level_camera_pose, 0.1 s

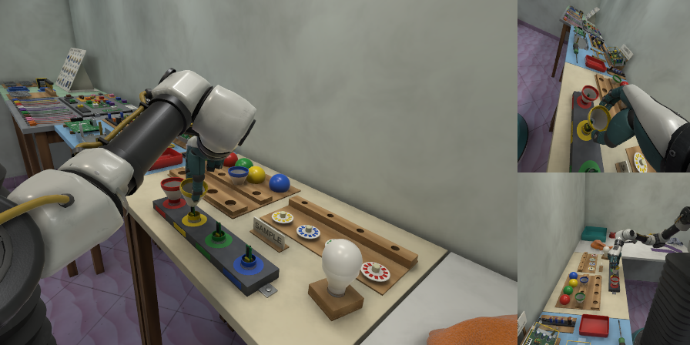R -116 268 561, -18 97 18, -24 -22 95, 48, tips 15 14 124, 24 77 126, 6 77 125, -10 43 56, -22 42 51. Base. Camera 372, 2 39 92, 100 -4 0
R471567390482597518476478595048t500500500i500500500m500500500r500500500l500500500 B500500500

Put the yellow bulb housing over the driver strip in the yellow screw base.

R471568391486598513475483595033t501516498i499492499m500492498r500499501
